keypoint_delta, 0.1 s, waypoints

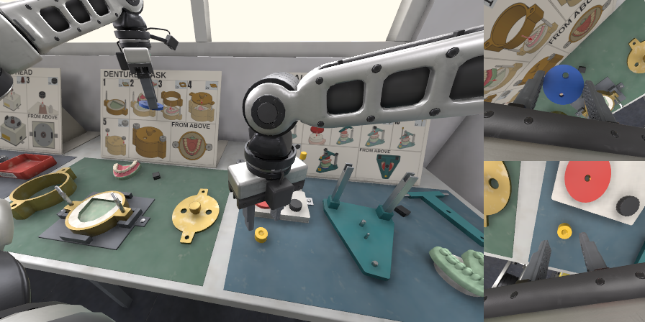R 39 263 195, 0 100 0, 93 0 38, 44. L -246 123 470, 0 100 0, 41 0 -91, 59. Base. Camera 327, 0 57 82, 100 0 0

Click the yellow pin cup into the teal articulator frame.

R501522501500501499500501499 L500500500497500509505500491 B500500500
